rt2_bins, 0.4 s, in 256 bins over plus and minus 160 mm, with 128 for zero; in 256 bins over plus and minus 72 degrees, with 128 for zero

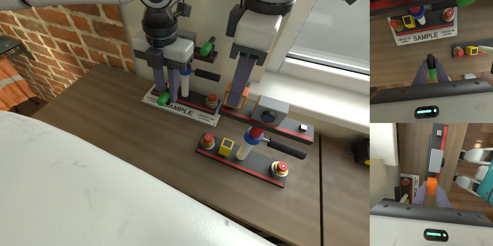R 417 60 258, -1 1 -100, -100 -5 1, 29. L 420 240 168, 0 0 -100, 5 -100 0, 25. Base. Head 28 54. Camera 135 34 515, 52 28 -81, 47 -88 0

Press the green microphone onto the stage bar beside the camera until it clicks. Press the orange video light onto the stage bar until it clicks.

0 128 127 117 128 128 128 217 128 128 128 128 128 128 253 128 128 128 128 128
